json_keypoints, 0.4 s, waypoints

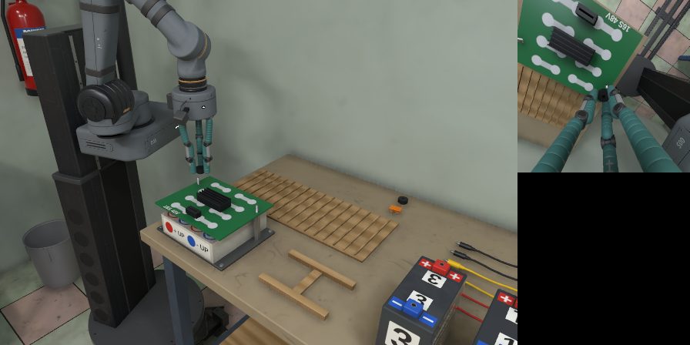R 354 -106 123, 1 0 -100, -60 -80 0, 23. Base. Camera 816 -867 563, -33 82 -46, 93 37 0
{"arm": {"points": [353.0, -106.2, 242.5, 366.9, -88.8, 122.6, 340.6, -123.4, 122.4]}, "base": [0.0, 0.0, 0.000]}

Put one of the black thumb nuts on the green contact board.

{"arm": {"points": [348.0, -111.2, 233.8, 357.7, -97.4, 113.7, 338.2, -125.3, 113.8]}, "base": [0.4, -0.2, 0.001]}
